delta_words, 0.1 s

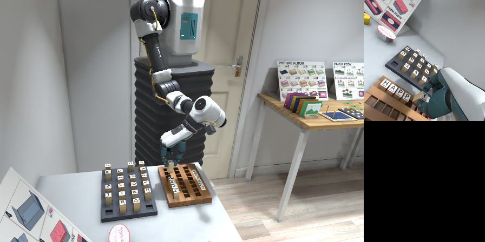R -3 500 752, -5 100 -1, -96 -5 -27, 5, tips 15 32 124, 16 60 126, 7 45 62, -10 42 56, -22 41 51. Base. Camera 578, 3 41 91, 100 -7 0

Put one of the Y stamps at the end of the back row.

R right 1 down 17 near 1 tipaway 0 close 5t501512497i502488496m500500500r500499501l501499501 B500500500
